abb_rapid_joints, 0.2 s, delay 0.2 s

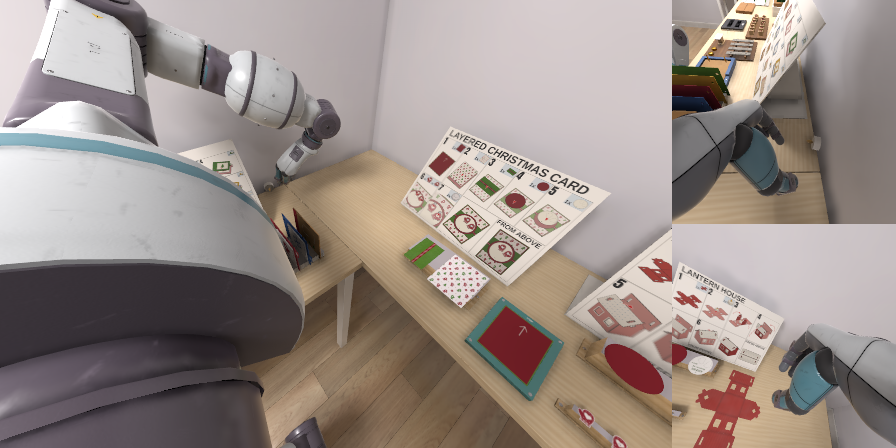R joints 10 120 22 111 94 -50 39, 702 -412 366, 0 0 -100, 100 0 0, 35, tips 22 30 153, 29 85 154, 6 85 155. L joints 50 107 -48 107 88 -92 -134, 348 774 112, 4 57 -82, 87 38 31, 37, tips 21 -19 153, 22 -97 155, 8 -54 93. Torso joints 416. Base. Head 63 46. Camera 180 72 569, 32 62 -72, 89 -45 0
T_ROB_R: MoveAbsJ [10.1,119.7,22.3,110.8,93.9,-50.1,39.2], vmax, fine, tool0;
T_ROB_R: g_MoveTo 35.1;
T_ROB_R: Set_thumb [21.6,29.9,153.4];
T_ROB_R: Set_index [29.4,85.5,154.5];
T_ROB_R: Set_middle [6.0,85.4,154.6];
T_ROB_L: MoveAbsJ [50.1,106.6,-48.0,107.4,88.2,-92.3,-133.9], vmax, fine, tool0;
T_ROB_L: g_MoveTo 36.9;
T_ROB_L: Set_thumb [20.8,-18.6,153.4];
T_ROB_L: Set_index [21.7,-97.4,154.6];
T_ROB_L: Set_middle [8.5,-54.3,93.1];
Set_torso [415.7];
Set_base [0.0,0.0,0.0];
Set_head [63.0,45.7];

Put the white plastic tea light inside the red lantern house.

T_ROB_R: MoveAbsJ [10.2,119.6,22.3,110.8,94.0,-50.2,39.1], vmax, fine, tool0;
T_ROB_R: g_MoveTo 34.8;
T_ROB_R: Set_thumb [21.5,29.3,153.4];
T_ROB_R: Set_index [29.4,85.4,154.5];
T_ROB_R: Set_middle [6.0,86.0,154.6];
T_ROB_L: MoveAbsJ [39.8,100.9,-46.7,106.3,69.8,-103.2,-138.8], vmax, fine, tool0;
T_ROB_L: Set_thumb [20.8,-18.5,153.4];
T_ROB_L: Set_index [21.6,-97.6,154.7];
T_ROB_L: Set_middle [9.2,-54.3,92.8];
